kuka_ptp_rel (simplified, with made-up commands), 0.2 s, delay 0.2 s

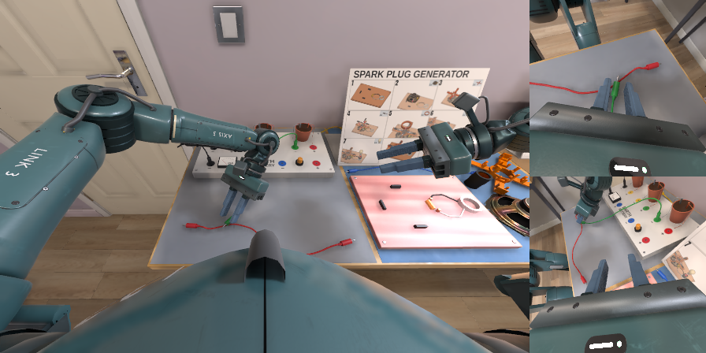R joints 53 89 -56 111 -41 58 -70, 404 -277 157, 22 80 -56, 97 -26 1, 36. L joints 91 9 -115 82 -58 106 -145, 336 92 30, -60 43 -67, 58 81 0, 24. Torso joints 316. Base. Head 0 49. Camera 107 0 441, 66 0 -75, 0 -100 0

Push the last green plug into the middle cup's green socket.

L: PTP_REL {A1 -0.59, A2 -0.19, A3 -0.19, A4 -0.46, A5 -0.46, A6 -0.26, A7 -0.21}
